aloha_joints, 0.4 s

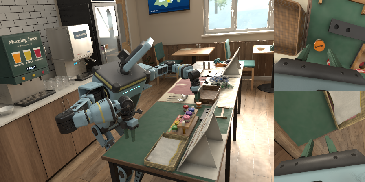R joints 121 66 -84 128 95 -96 -28, 400 -286 134, -1 -1 -100, 100 1 -1, 41. L joints 109 91 -83 116 84 -81 39, 410 493 76, 13 4 -99, 24 -97 0, 57. Torso joints 371. Base. Camera 1185 -989 769, -66 67 -33, 74 66 -12
[1.900, 1.597, -1.445, 2.022, 1.461, -1.410, 0.682, 0.52, 2.112, 1.145, -1.458, 2.234, 1.665, -1.679, -0.485, 0.37, 0.371, 0.000, 0.000, 0.000]

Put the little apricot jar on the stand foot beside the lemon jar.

[1.846, 1.585, -1.478, 2.013, 1.420, -1.334, 0.696, 0.52, 2.112, 1.145, -1.458, 2.235, 1.665, -1.679, -0.485, 0.37, 0.371, 0.000, 0.000, 0.000]
